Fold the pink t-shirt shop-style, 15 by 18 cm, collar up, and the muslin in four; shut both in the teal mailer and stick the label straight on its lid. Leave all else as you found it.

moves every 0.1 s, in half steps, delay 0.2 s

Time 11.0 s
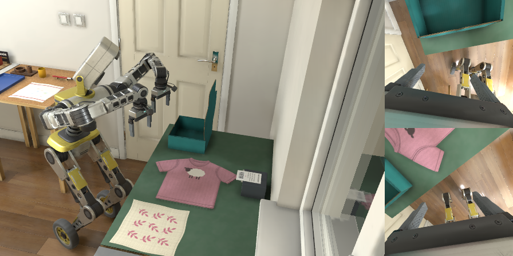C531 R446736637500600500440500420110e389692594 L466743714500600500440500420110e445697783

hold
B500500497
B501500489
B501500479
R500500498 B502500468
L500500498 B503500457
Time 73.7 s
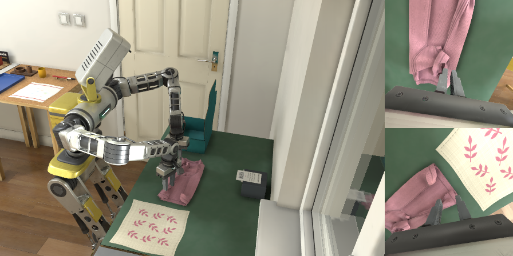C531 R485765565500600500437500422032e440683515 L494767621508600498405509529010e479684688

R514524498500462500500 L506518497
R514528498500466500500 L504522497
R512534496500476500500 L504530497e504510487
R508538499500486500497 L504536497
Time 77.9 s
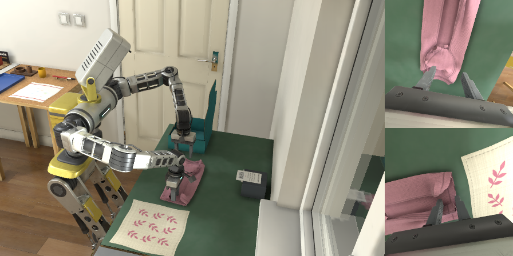C531 R492778564500600500470500405029e444693518 L499758622505600499404505529060e479681689

L450470537501482504500
R500502500 L453472539500476502500
L451474539500474500495
R500502500 L447476541500472500500e468486547
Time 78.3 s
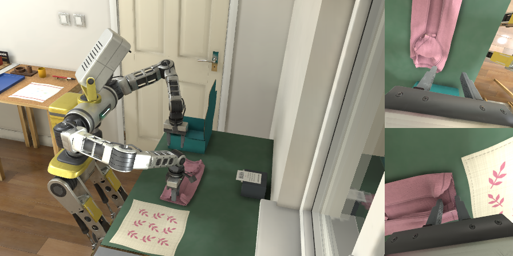C531 R492778564500600500470500405029e444693519 L488749630501600500402501522057e474676698

R500502500 L447480541500474502500e466488545
R500502500e503496504 L451486541500476502500
R500502500 L458492536500480500500
L467496528500484500500
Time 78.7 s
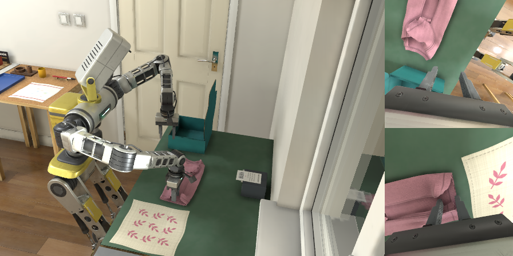C531 R492778564500600500470500405029e445694519 L477744639501600500400501502052e467673708

R500504500 L476500519500488502497
L487500510
hold
hold
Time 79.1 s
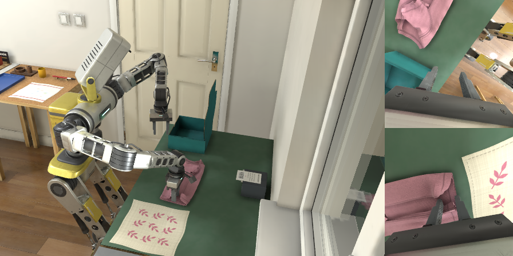C531 R492779564500600500470500405029e445693519 L470743645501600500401501490052e462674715

hold
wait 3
R500504498
R500508498
hold
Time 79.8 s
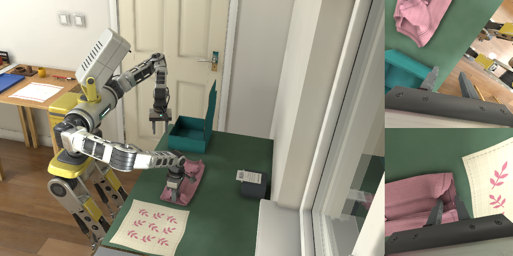C531 R492779564500600500470500405029e445693519 L470743645500600500401500489049e461674716

hold
hold
R500502500
R502504500
R500506500
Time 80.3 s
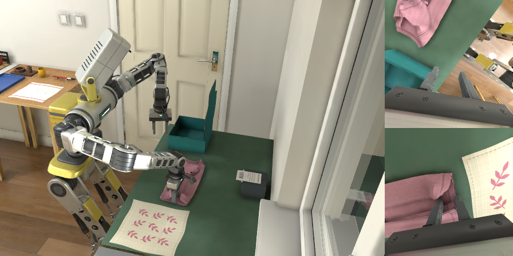C531 R492780564500600500470500405029e445694519 L470743645500600500401500489049e461674716

R500506500
R500506500
R500508500
R500508500
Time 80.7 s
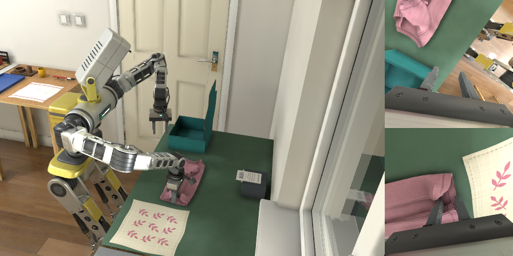C531 R492781564500600500470500405029e445694519 L470743645500600500401500489049e461674716

R500508500
R500508502500500500493
R501508504
R501508506500500500494
R501508506
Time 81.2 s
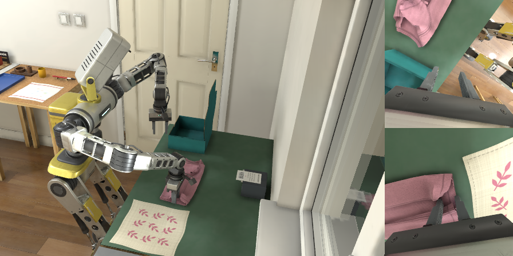C531 R492781564500600500469500405022e445695520 L469743645500600500401500489049e461674716

R501506508502500500493
R501508508
R501508508500500500497
R501508510
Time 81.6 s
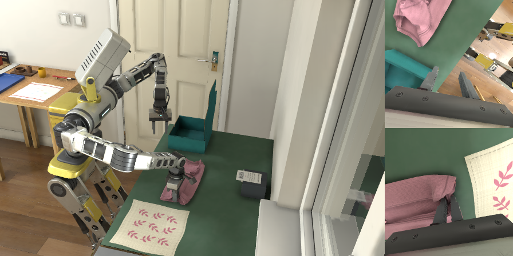C531 R493781565500600500469500405010e446695520 L469743645500600500401500489049e461674716

R501508508500500502495
R501506508
R501508506
hold
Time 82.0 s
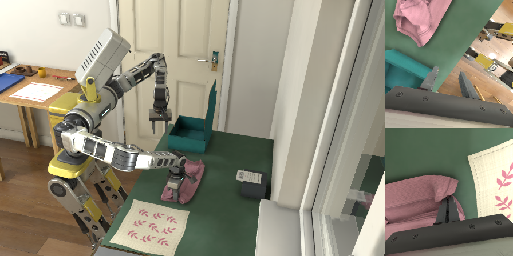C531 R493781566500600500469500405003e446695521 L469743645500600500401500489049e461674716

R498506502
hold
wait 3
R500496502
R501490504502498500500
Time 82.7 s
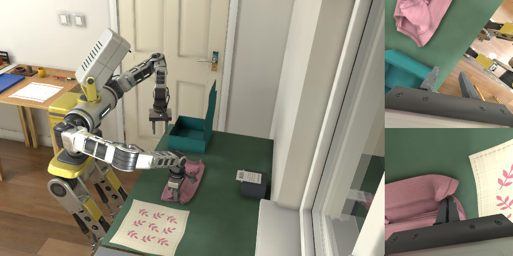C531 R493781567500600500469500405003e446695522 L469743645500600500401500489049e461674716

R501480508
R501470510
R504462512500498500500
R504458516
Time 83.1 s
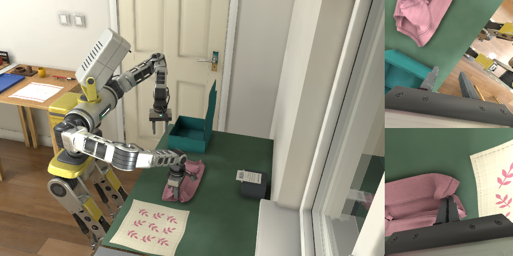C531 R493778568500600501470501405003e446694521 L470743645500600500401500489049e461674716

R505458520500498500500
R505460522
R507462523
R510462527
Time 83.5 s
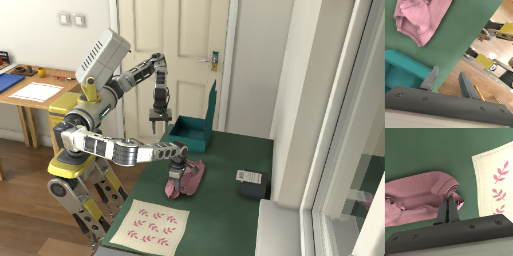C531 R494769571500600501471501404003e447690522 L470743645500600500401500489049e461674716

R510464531
R511468535
R511474535
R511478537
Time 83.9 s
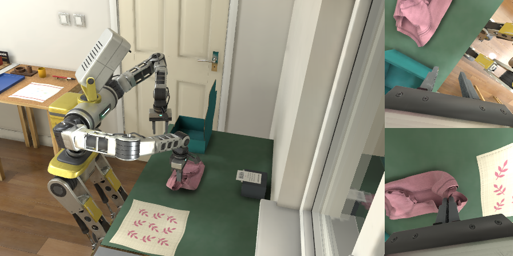C531 R496761577500600501471501404003e448686526 L470743645500600500401500489049e461674716

R511482537
R511484541
R512486543
R512488545
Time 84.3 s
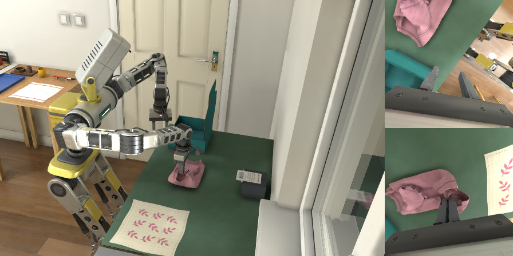C531 R499757585500600501471501404003e451685532 L470743645500600500401500489049e461674716

R512490545
R512492545
R512494545
R512498545
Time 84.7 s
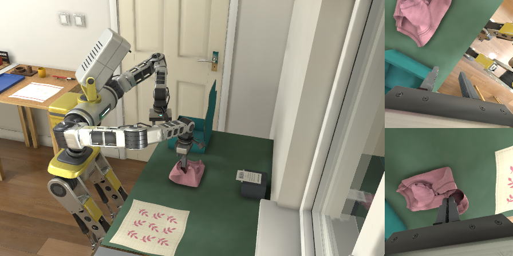C531 R501754595500600501471501404003e454685541 L470743645500600500401500489049e461674716

R512506543
R511512541
R511514537
R510514533
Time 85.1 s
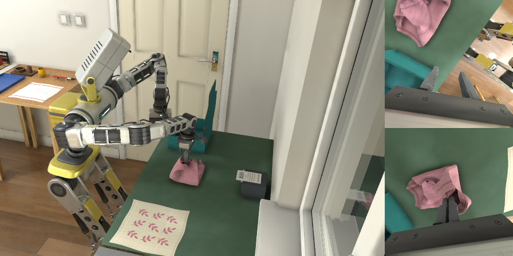C531 R504755604500600501471501404003e456686550 L470743645500600500401500489049e461674716

R507514523
R504510516
R503506508
R501502504
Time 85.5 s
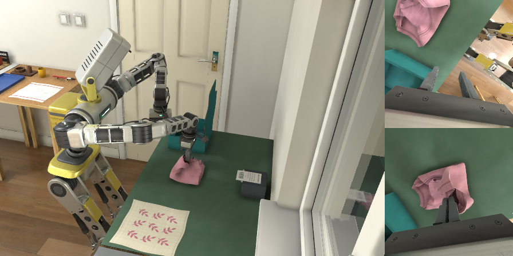C531 R506757610500600501471501404003e457690558 L470743645500600500401500489049e461674716

hold
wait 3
R503502504
R503504510
R504508518
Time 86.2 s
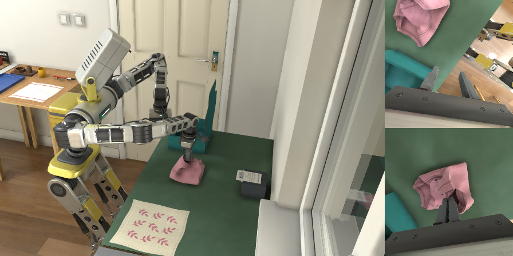C531 R506758611500600501471501404003e457690560 L470743645500600500401500489049e461674716

R507510523
R508516527
R508520529498500500500
R510522529
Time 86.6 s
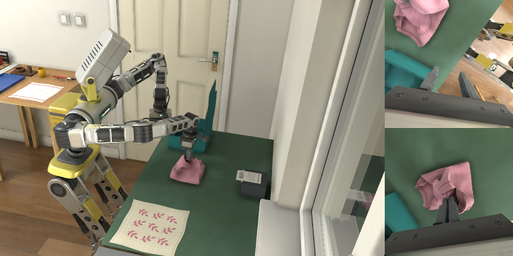C531 R507759615500600501471501404003e457692564 L470743645500600500401500489049e461674716

R509520525
R505518520
R502514518500498498500
R502512518502496498500e496538515
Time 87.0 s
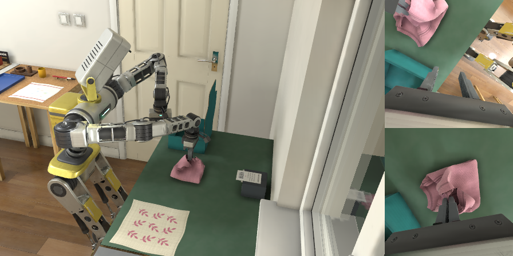C531 R509764620499600500471500404003e456697574 L470743645500600500401500489049e461674716

R503512510500500498500e493558507
R502512498500504500500
hold
hold
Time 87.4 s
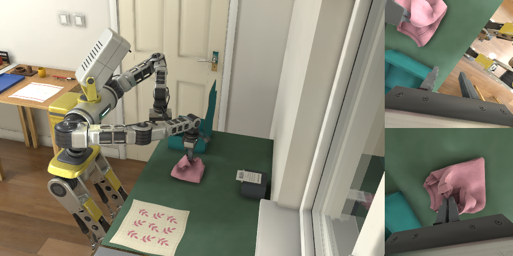C531 R509767624500600500472500404003e454704577 L470743645500600500401500489049e461674716

hold
hold
R502500502500502498500
R502500502499504496500
R504502503499508492500
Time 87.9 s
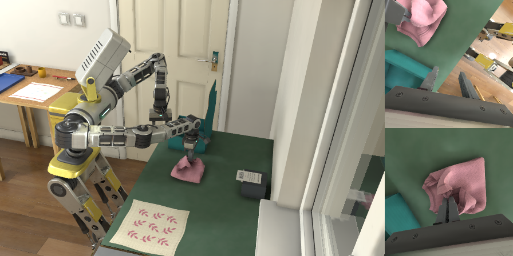C531 R509767623500600500471500404003e454706577 L470743645500600500401500489049e461674716

R504502503499510490500
R507504505498514486500
R507506505498516484500
R507508507498516484500
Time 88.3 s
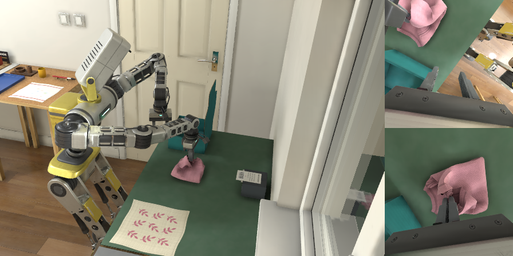C531 R510768624505600499467501406003e455706576 L470743645500600500401500489049e461674716

R507508507500514486500
R505510507500514486500
R505512505498516484500
R505512505498512488500
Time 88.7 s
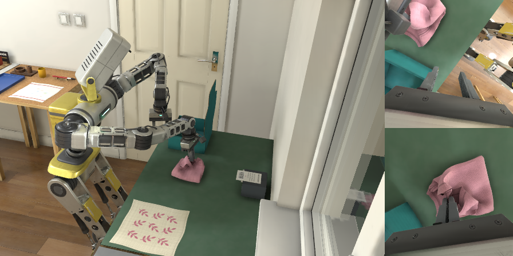C531 R512769626517599497456504410003e455706574 L470743645500600500401500489049e461674716

R503514508499508492500
R503516506
R501516506
R501514506
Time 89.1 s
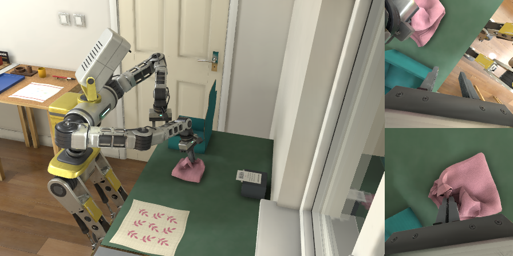C531 R513772627525597494449508414003e455707574 L470743645500600500401500489049e461674716

R499510504
R498506502
R500502500
hold
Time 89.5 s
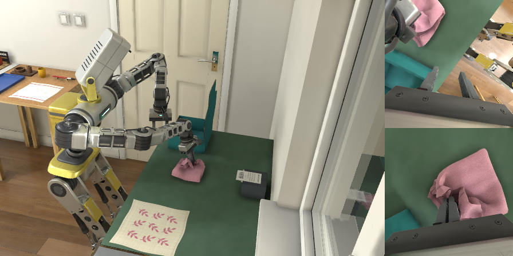C531 R513775628525597494449508414003e454709576 L470743645500600500401500489049e461674716

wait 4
R498500500500498500500
R494502501498494500500
R492502499498490500500
R490504499498490502500
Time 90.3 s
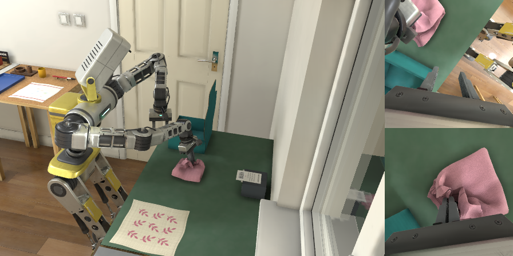C531 R512775628525597494449508414003e454709576 L470743645500600500401500489049e461674716

R492502499498490502500
R492502501498492500500
hold
hold
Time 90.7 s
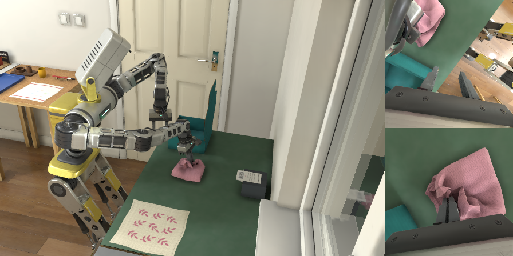C531 R511775628525597494456506410003e454709575 L470743645500600500401500489049e461674716

hold
R503502504500500500513
R503502508500500500529
R503500510
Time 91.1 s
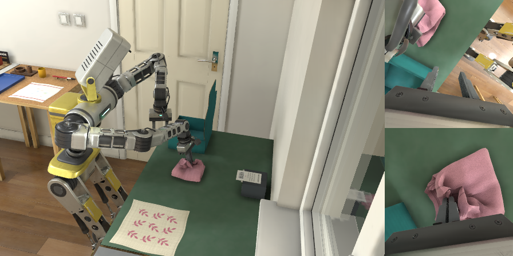C531 R510776628525597494457506410003e454709574 L470743645500600500401500489049e461674716

R505498509
hold
hold
hold
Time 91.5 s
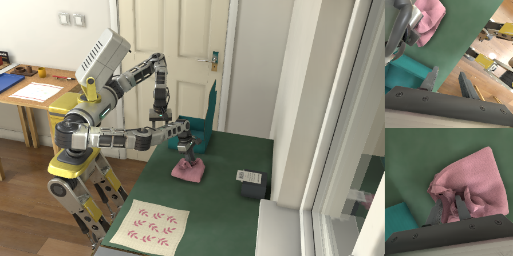C531 R511776630525597494457505410032e454709577 L470743645500600500401500489049e461674716

R498488502
R494474503
R492460503
R490450501500500502500
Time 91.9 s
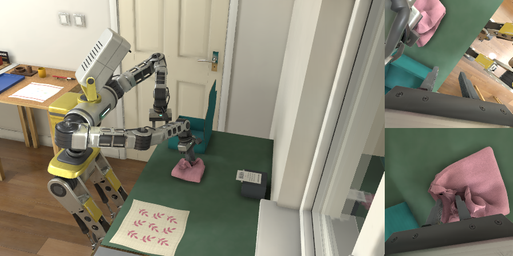C531 R511775630525597494457506410032e454709577 L470743645500600500401500489049e461674716

R483442492501498506500
R475440479502496512503
R467442462502494516500
R459446451504490516500
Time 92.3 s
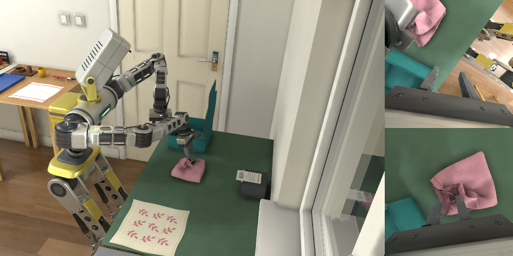C531 R508764630524597494458505409032e455703573 L470743645500600500401500489049e461674716

R461454437504492514500e505486417
R461460433504494516500e499494417
R461476435502494514500
R461486437501494510503
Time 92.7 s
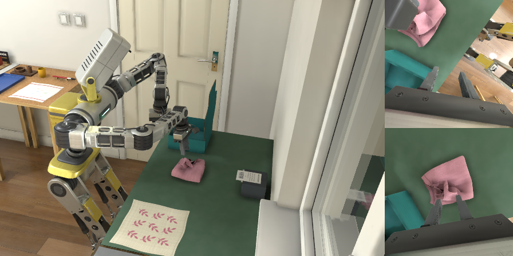C531 R501753620514599497461502408035e457698559 L470743645501600500401501489049e461674716

R463490436501494508500
R465492436501496506500
R465492434501496506500
R463494432501496506500
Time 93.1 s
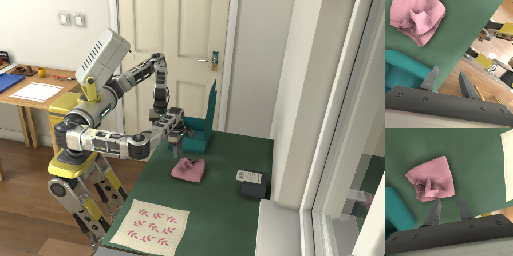C531 R493749606507600499465501406038e455697543 L470743645500600500401500489049e461674716

R463494430501496506500
R463496430501496506503
R467496436501496504500
R470498443501496504500
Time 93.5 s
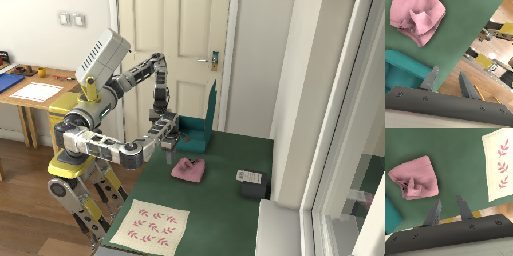C531 R485747591503600500468501405038e450697528 L470743645500600500401500489049e461674716

R478500456
R486500468500498502500
R492500483
hold
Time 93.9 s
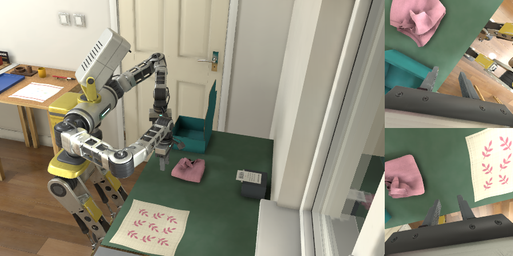C531 R478747579501600500471501404041e443698516 L470743645500600500401500489049e461674716

hold
hold
hold
L505500495500496500500
L515502488500492500500
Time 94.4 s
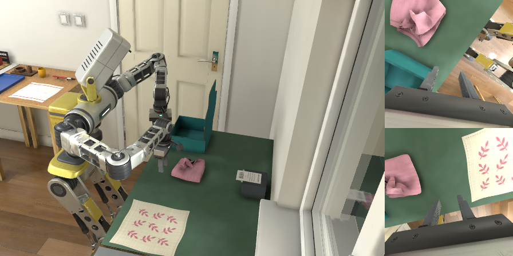C531 R477747577500600501471501404041e441698514 L470743645500600500401500489049e461674716

L524504481500486500500
L529506476500480500496
L537508471500476500500
L542510468500474498500
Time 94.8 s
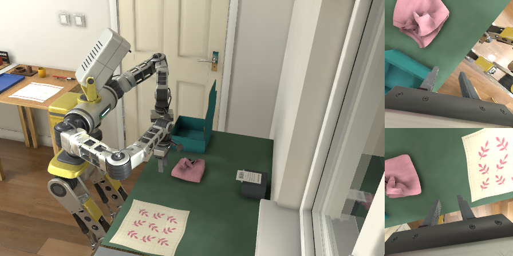C531 R477747577500600500471500404041e441698514 L472743643500600500401500483049e464673713

L544514468500472498500
L542516468500472500496
L542518470500472500500e521498463
L544518470500472500500
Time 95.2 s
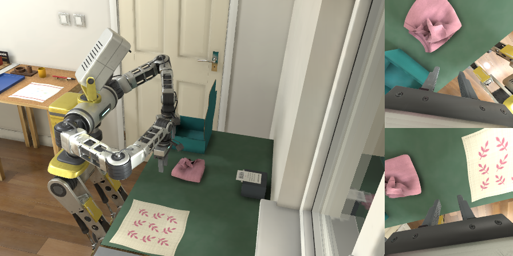C531 R477747577500600500471500404041e441698514 L481746637501600500406501465045e469673705

L545518472500472500500
L543520474500472498496
L543520474498472498500
L545522474498474500500
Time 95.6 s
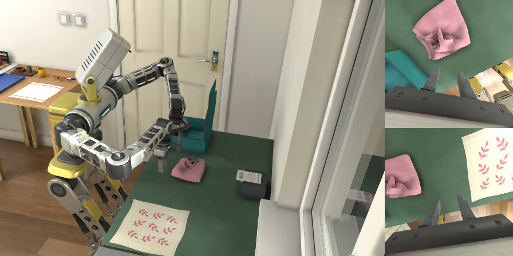C531 R477747577500600500471500404041e441698514 L490750630500600501416500446041e474674697

L549524473500474500500
L551526475500472498497e517512457
L549528475500472498500
L545532478500474500500
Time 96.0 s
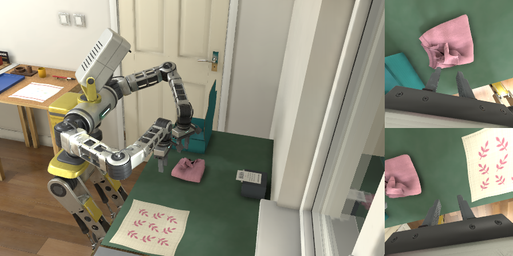C531 R477747577500600500471500404041e441698514 L500754624500600500429500430037e478677689

L534540485500476500500
L521548491500482498500
L511554494500490498500
L506556497
